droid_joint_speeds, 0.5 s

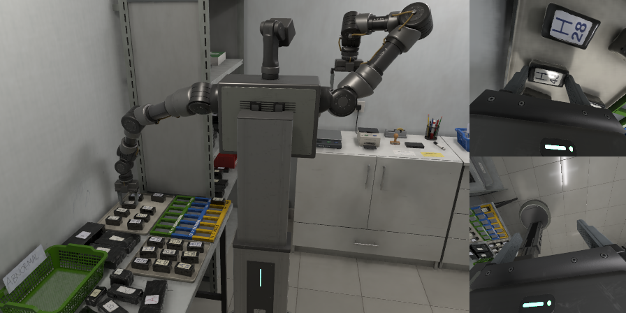R joints -16 137 55 132 -73 50 170, 339 -307 1389, 0 0 -100, 0 -100 0, 110. L joints 46 66 -119 51 -20 21 -80, 277 724 784, 0 0 -100, 11 -99 0, 71. Torso joints 905. Base. Camera -1336 -99 1729, 91 15 -37, 16 -99 -1

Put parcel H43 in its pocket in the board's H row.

[0.00, 0.00, 0.00, 0.00, 0.00, 0.00, 0.00, 0.00, 0.38, 0.34, -0.02, 0.64, -0.28, -0.36, -0.08, 0.38, 0.000, 0.000, 0.000, 0.000]
